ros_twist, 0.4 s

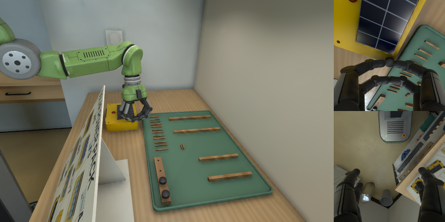R 378 -91 1057, 0 0 -100, 0 100 0, 126, tips 18 -74 147, 18 74 147, -18 74 147, -18 -74 147. L 257 552 848, 16 -3 -99, 21 98 0, 15, tips 18 15 130, 18 -16 131, -18 -7 126, -18 7 126. Base. Camera 743 175 1237, -58 65 -49, 73 68 5

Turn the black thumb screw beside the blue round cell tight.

right_twist: {linear: {x: 0.000, y: 0.000, z: 0.000}, angular: {x: 0.00, y: 0.00, z: 0.00}}
right_gripper: {position: 0.126}
right_thumb: {thumb_x: 0.000, thumb_y: 0.000, thumb_z: 0.000}
right_index: {index_x: 0.000, index_y: 0.000, index_z: 0.000}
right_middle: {middle_x: 0.000, middle_y: 0.000, middle_z: 0.000}
right_ring: {ring_x: 0.000, ring_y: 0.000, ring_z: 0.000}
left_twist: {linear: {x: -0.022, y: -0.028, z: 0.000}, angular: {x: 0.00, y: 0.00, z: -2.05}}
left_gripper: {position: 0.000}
left_thumb: {thumb_x: 0.000, thumb_y: 0.000, thumb_z: 0.000}
left_index: {index_x: 0.000, index_y: 0.000, index_z: 0.000}
left_middle: {middle_x: 0.000, middle_y: 0.000, middle_z: 0.000}
left_ring: {ring_x: 0.000, ring_y: 0.000, ring_z: 0.000}
cmd_vel: {linear: {x: 0.000, y: 0.000}, angular: {z: 0.000}}
